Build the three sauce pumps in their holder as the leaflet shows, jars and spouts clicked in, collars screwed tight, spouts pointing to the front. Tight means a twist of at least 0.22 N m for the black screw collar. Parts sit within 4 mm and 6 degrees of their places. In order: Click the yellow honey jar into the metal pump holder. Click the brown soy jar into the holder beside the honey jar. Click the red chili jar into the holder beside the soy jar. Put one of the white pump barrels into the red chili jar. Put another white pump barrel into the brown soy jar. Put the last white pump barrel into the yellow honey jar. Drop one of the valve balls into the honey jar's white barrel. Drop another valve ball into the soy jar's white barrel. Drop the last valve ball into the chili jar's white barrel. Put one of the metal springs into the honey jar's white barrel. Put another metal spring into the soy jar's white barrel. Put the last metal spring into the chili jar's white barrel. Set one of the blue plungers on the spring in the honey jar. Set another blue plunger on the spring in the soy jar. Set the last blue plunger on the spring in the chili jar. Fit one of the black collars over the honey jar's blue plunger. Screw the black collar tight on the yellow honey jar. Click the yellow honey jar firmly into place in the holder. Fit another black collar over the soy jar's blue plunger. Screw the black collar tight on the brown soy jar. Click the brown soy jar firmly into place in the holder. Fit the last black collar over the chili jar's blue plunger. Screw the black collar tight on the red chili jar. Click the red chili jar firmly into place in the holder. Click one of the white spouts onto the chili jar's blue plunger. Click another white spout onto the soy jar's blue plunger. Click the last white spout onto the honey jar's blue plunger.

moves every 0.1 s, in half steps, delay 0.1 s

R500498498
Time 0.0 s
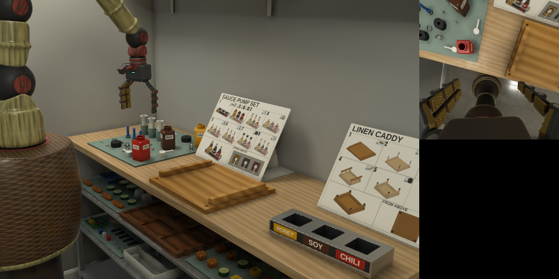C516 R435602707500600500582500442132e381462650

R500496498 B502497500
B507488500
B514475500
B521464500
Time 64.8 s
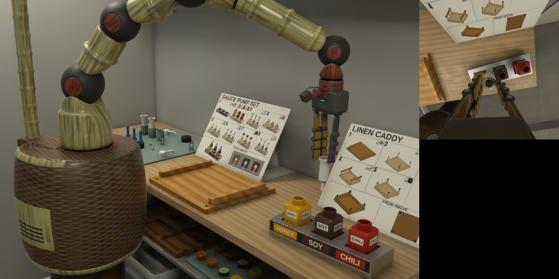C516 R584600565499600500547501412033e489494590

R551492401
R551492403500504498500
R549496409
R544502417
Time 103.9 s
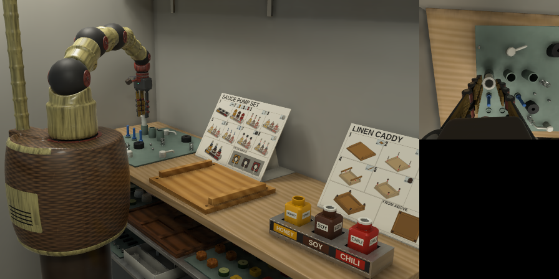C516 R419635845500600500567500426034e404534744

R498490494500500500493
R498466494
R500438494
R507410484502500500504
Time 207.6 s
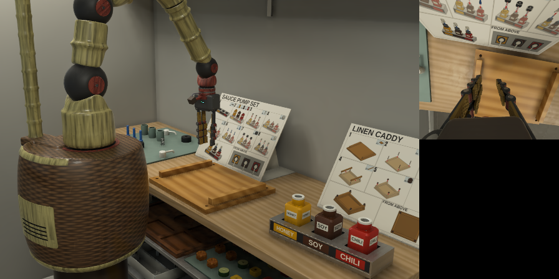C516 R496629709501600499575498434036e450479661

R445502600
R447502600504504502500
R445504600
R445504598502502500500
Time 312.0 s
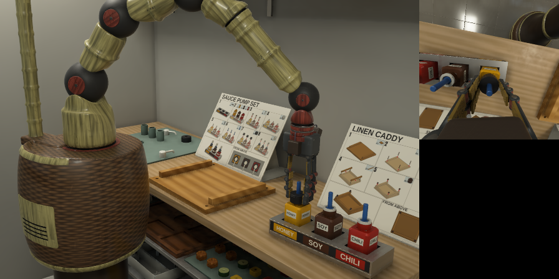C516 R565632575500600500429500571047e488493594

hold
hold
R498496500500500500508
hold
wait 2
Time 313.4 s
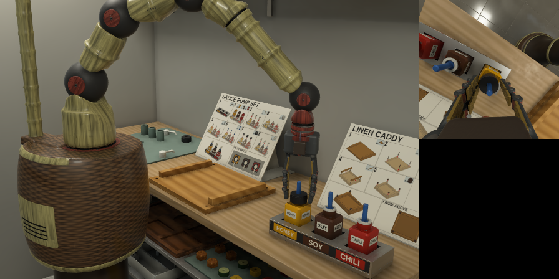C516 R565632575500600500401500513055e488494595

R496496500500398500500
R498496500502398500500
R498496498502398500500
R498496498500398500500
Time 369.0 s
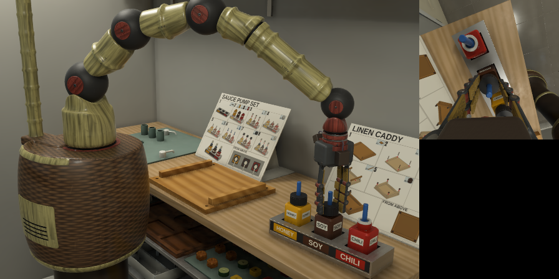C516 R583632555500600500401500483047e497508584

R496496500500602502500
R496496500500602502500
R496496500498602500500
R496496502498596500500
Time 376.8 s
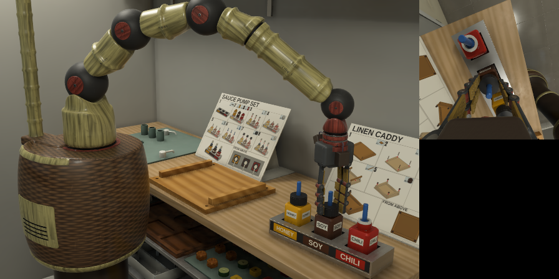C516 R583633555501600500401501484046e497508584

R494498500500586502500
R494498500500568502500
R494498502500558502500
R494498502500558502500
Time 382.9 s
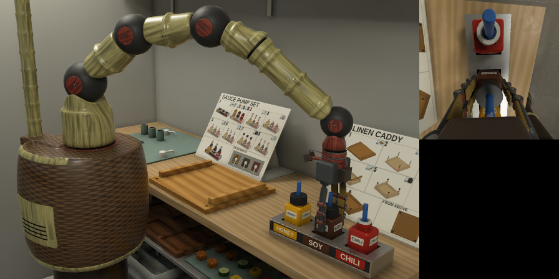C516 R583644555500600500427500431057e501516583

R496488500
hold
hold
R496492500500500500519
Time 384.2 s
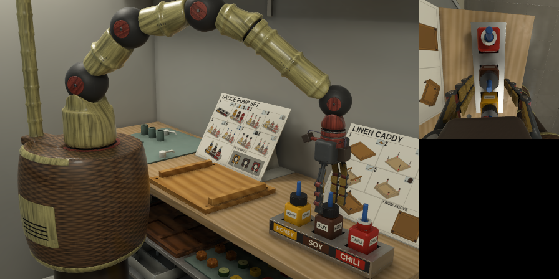C516 R580626558501600499429500430076e492500588

R428476587502484502500
R427478589500484502500
R425480589500484502500
R425482589502482502500
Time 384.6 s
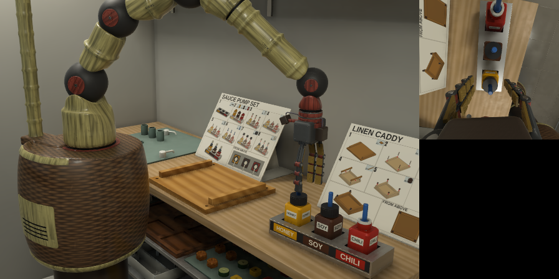C516 R566621576501600499437500422076e482486598

R425482589502482502500
R425480589502484502500
R425480589502484500500
R425482589502482500500
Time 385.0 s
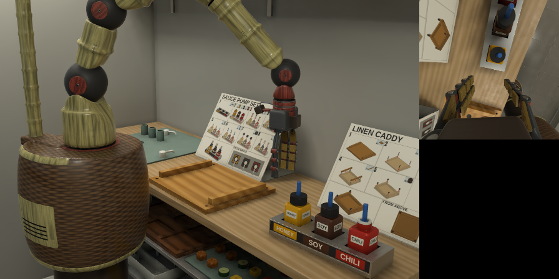C516 R551617595501600499447500415076e471477607

R425486589502482502500
R425488589502484502500
R425492589502484502500
R425498589502482502500
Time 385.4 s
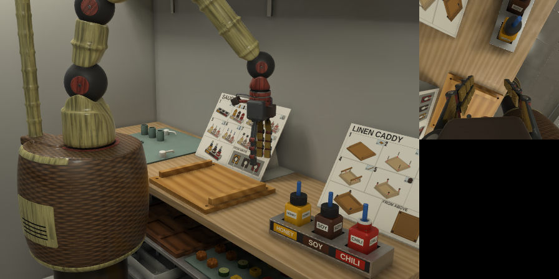C516 R535615614501600499458500409076e460470616

R425502589502482502500
R425506591502484502500
R425510591502484500500
R427510589502484500500
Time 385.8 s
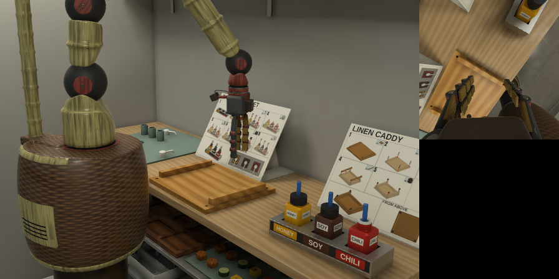C516 R520616633500600499470499405076e452467624

R425510589502482502500
R425510589502482502500
R425510589502484502500
R427508589502484500500
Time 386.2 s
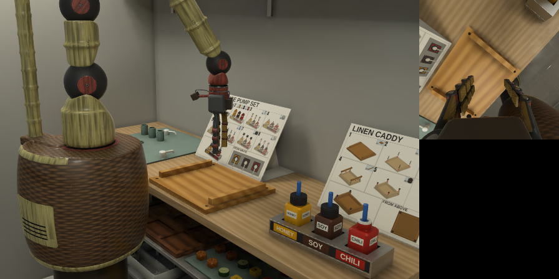C516 R505619652500600499482499402076e445466631

R427510591502482500500
R425510591504482502500
R425510589504484502500
R427510589502484502500
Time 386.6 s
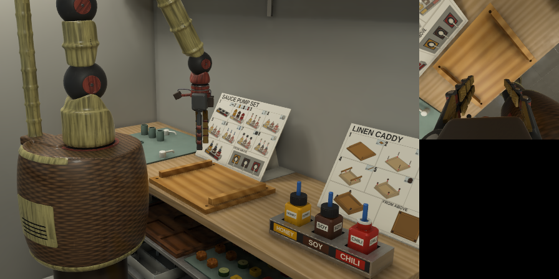C516 R490621671501600499494499400076e440466639

R427510589502482502500
R427510591504482502500
R427510591504484502500
R427510589504484502500
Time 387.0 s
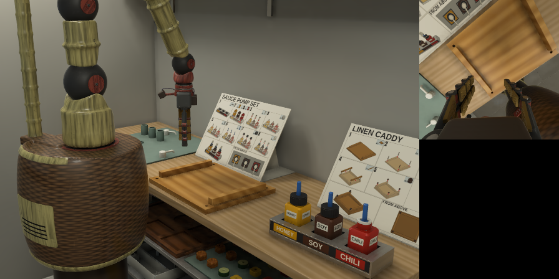C516 R475624690501600499507499400076e435468649

R427510589502484502500
R429510589502482502500
R429510589504482502500
R429510589504484502500
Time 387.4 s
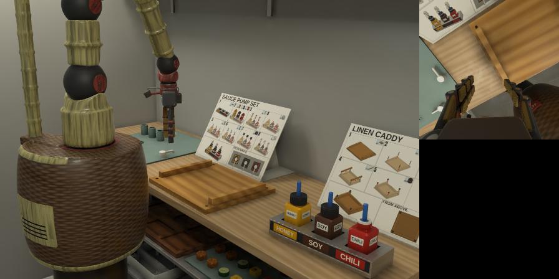C516 R459626709501600498520498402076e430471660

R427510589502484502500
R427510589502482502500
R429510591504482502500
R429510589504484502500
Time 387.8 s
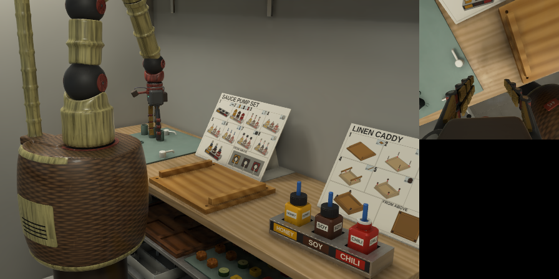C516 R444629728501600499532499405076e424475672

R429510589502484502500
R429508589502484502500
R427510589502482502500
R427510589502482502500
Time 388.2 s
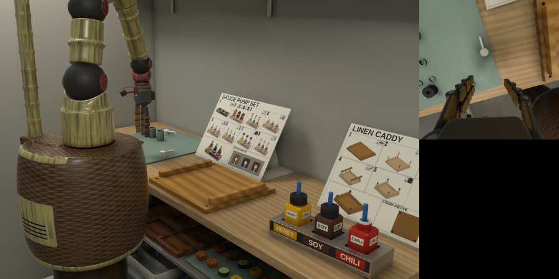C516 R429631747501600499542499409076e417482683

R429510589502484500500
R429510589504484500500
R429510589504482502500
R429508589502482502500
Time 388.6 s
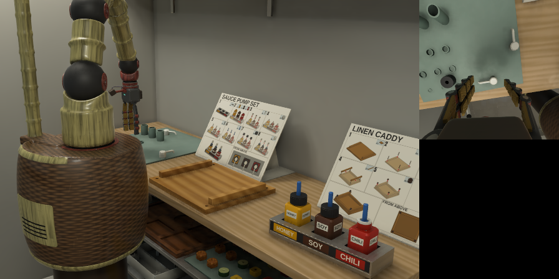C516 R414634766501600499553499415076e409490694

R429508589502484502500
R430512587502484502500
R432520581502484502500
R441528572504486500500
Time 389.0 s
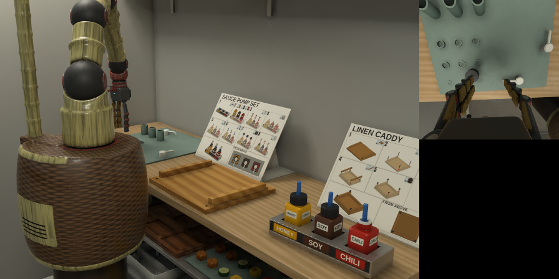C516 R399637785500600499563499423076e402502705

R465540544504492500500
R489544513
R502530496
hold
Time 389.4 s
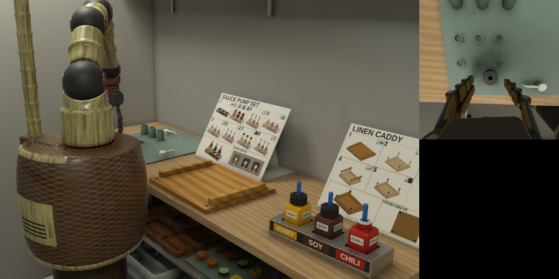C516 R392646793501600499567499426076e399511710

hold
R500498498
R500502498500500500488
R500514496
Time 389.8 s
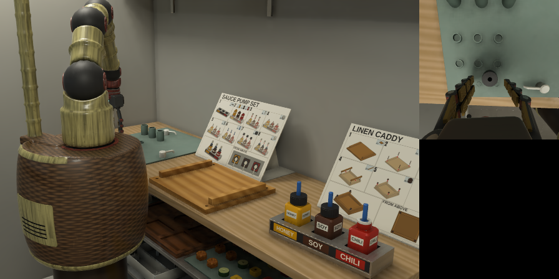C516 R392646793500600500567500426076e399511710

R498528494
R498536494
R500536496
R500528496
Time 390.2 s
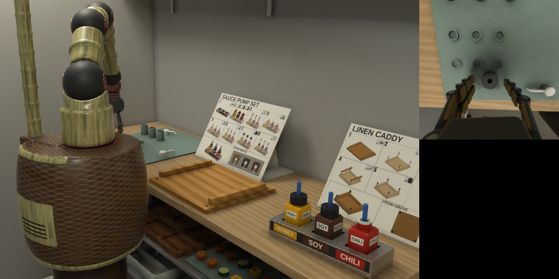C516 R392653793500600500567500426069e399516713

R500518496
R500504498
hold
hold
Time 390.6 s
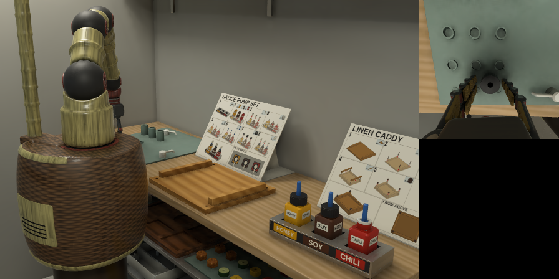C516 R392657793500600500567500426064e399518713

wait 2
R502496496
R504496496
R504496496
R502496496
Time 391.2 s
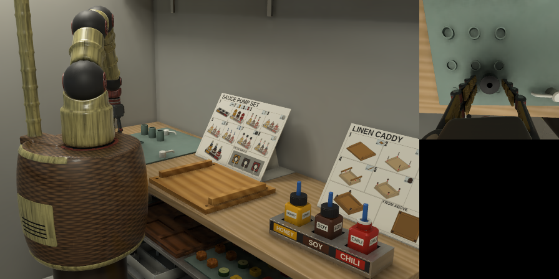C516 R393657793500600500567500426064e399517713

hold
hold
R500496498500500500476
hold
R500496496
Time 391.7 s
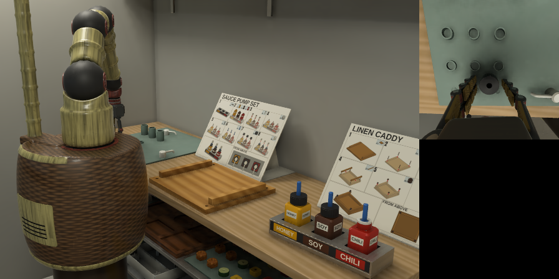C516 R393657793500600500567500426064e399518713

hold
hold
hold
hold
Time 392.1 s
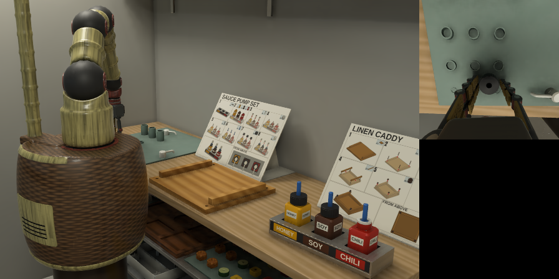C516 R393657792500600500567500426047e399517713

hold
hold
R500496498500500500492
R502486496
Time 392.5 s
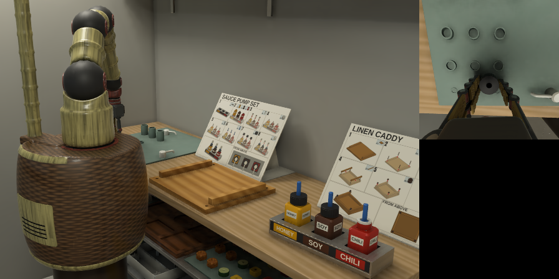C516 R393657793500600500567500426046e399518713

R507460490
R518440473502498500500
R542440447500496500500
R562456420498496500500
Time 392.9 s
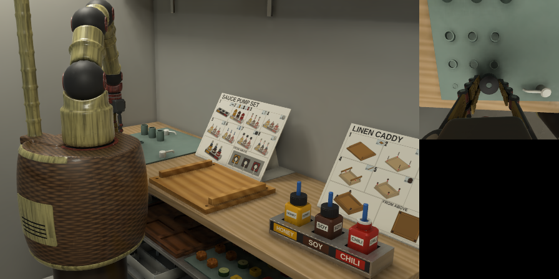C516 R397648787500600501568500427046e402507708

R571468411498496500500
R571474411498494500500
R571476411498494500500
R571474411498494500500
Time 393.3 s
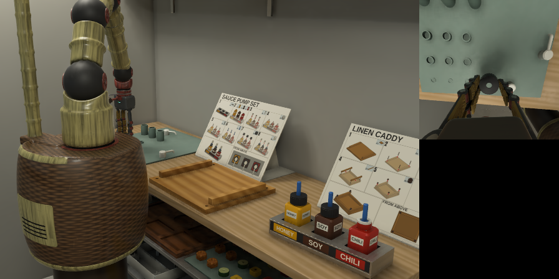C516 R412642769500600501571501430046e410495697

R571474409
R571474409498496500500
R571476409498494498500
R571474411498494498500
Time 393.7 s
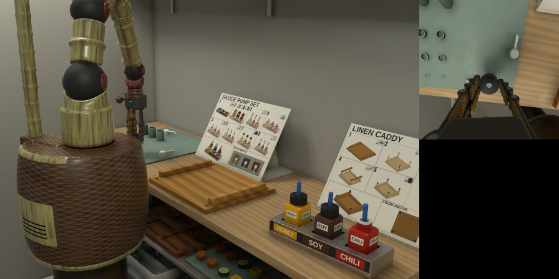C516 R427637750499600501574501432046e418485686

R571476409498494498500
R573474409498496500500
R573474409498496500500
R573474411498494500500
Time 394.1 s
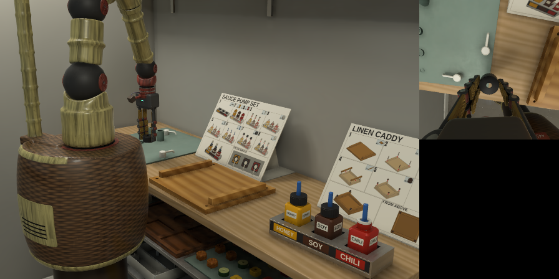C516 R442633731499600501576501435046e425477673

R571476411498494498500
R571476411498494498500
R573476409
R573474409498496498500
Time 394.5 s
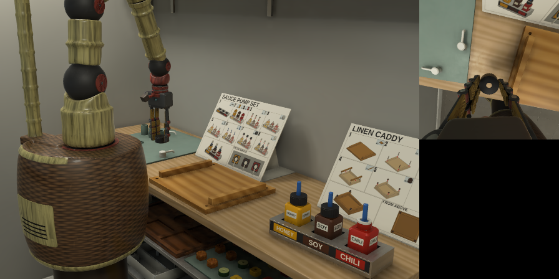C516 R457628713499600501578501438046e431472661

R573476409498494498500
R573476409498494498500
R573476409498496500500
R573474411496496500500
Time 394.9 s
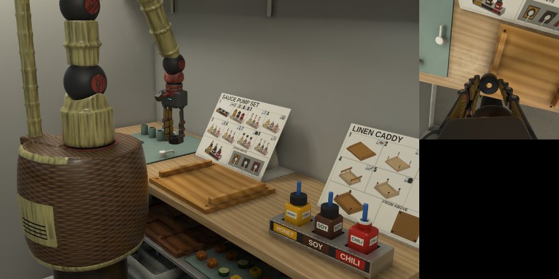C516 R472623694499600502581502441046e435467648

R573474411496494498500
R573476411498494498500
R573476409498496498500
R573478409498496498500
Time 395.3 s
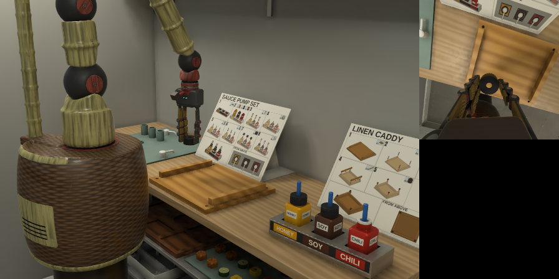C516 R487619675499600501583502444046e438465638

R575480411498494498500
R573482411496494498500
R575484409496496498500
R575486409498496498500
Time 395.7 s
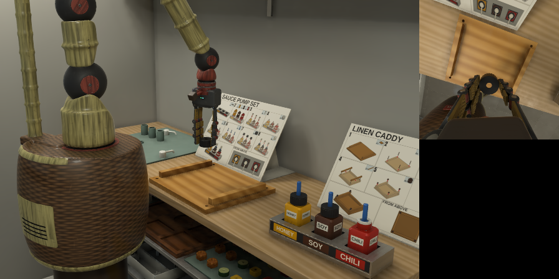C516 R503616657500600501585501447046e443464631

R573490409498494500500
R573490409496494498500
R573492409496496498500
R573490409498496498500
